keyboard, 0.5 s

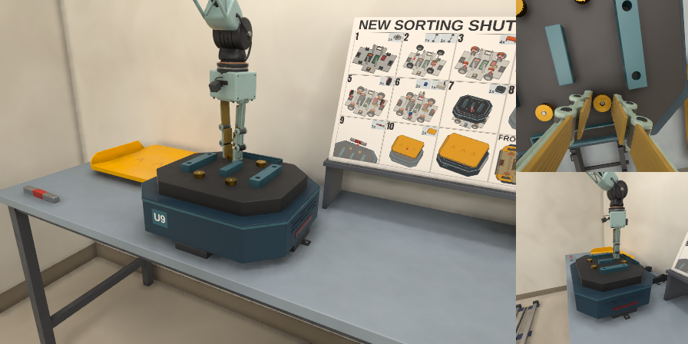R -70 319 1045, 0 100 0, -70 0 72, 36. Base. Camera 510, 1 34 94, 100 -3 0

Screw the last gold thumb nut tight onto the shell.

> d1 q43
